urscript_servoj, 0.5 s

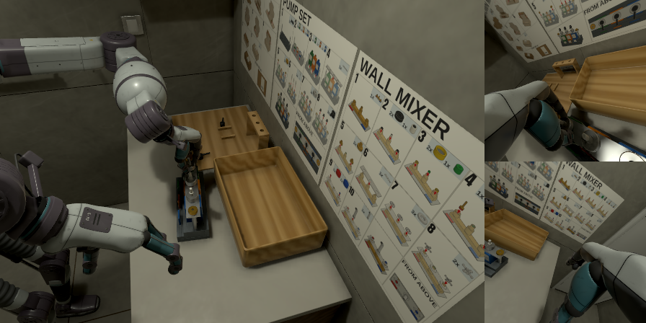R joints 61 60 -17 125 60 -99 38, 613 -354 1211, 1 0 -100, 100 0 1, 119, tips 21 -14 152, 30 130 154, 6 130 154. L joints 99 29 -87 106 54 -114 126, 693 74 1034, -2 -2 -100, -56 -83 3, 14, tips 21 -35 153, 23 -83 155, 8 -55 91. Torso joints 515. Camera 765 -637 1711, 10 72 -69, 99 -11 2
servoj([1.0717, 1.0534, -0.2913, 2.1755, 1.0538, -1.7295, 0.6667]) # right
rq_move(0) # right
set_thumb([0.021, -0.014, 0.152]) # right
set_index([0.030, 0.130, 0.154]) # right
set_middle([0.006, 0.130, 0.154]) # right
servoj([1.7215, 0.5141, -1.5103, 1.8501, 0.9372, -1.9872, 2.1929]) # left
rq_move(225) # left
set_thumb([0.021, -0.035, 0.153]) # left
set_index([0.023, -0.083, 0.155]) # left
set_middle([0.008, -0.055, 0.091]) # left
set_torso([0.515])

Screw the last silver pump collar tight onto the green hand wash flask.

servoj([1.0651, 1.0561, -0.2874, 2.1726, 1.0555, -1.7230, 0.6639]) # right
set_middle([0.006, 0.130, 0.155]) # right
servoj([1.8340, 0.6904, -1.6539, 2.0070, 0.8508, -1.4820, 1.6007]) # left
rq_move(255) # left
set_thumb([0.022, -0.044, 0.151]) # left
set_index([0.024, -0.072, 0.153]) # left
set_middle([0.009, -0.055, 0.084]) # left
